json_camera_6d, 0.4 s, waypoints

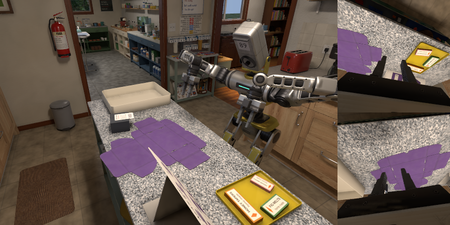R 104 -111 1257, -26 93 27, 58 37 -72, 40. L 345 48 953, -27 93 27, 58 38 -72, 40. Base. Camera 1529, -1 -88 -47
{"right": {"position": [0.104, -0.111, 1.257], "rotation": [0.769, 0.037, 0.638, 0.581, 0.374, -0.723], "gripper": 0.040}, "left": {"position": [0.345, 0.048, 0.953], "rotation": [0.771, 0.039, 0.636, 0.578, 0.378, -0.724], "gripper": 0.040}, "base": [0.000, 0.000, 0.000]}

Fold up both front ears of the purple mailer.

{"right": {"position": [0.104, -0.111, 1.257], "rotation": [0.770, 0.036, 0.638, 0.581, 0.375, -0.722], "gripper": 0.040}, "left": {"position": [0.345, 0.049, 0.952], "rotation": [0.770, 0.040, 0.637, 0.578, 0.379, -0.723], "gripper": 0.040}, "base": [0.000, 0.000, -0.111]}
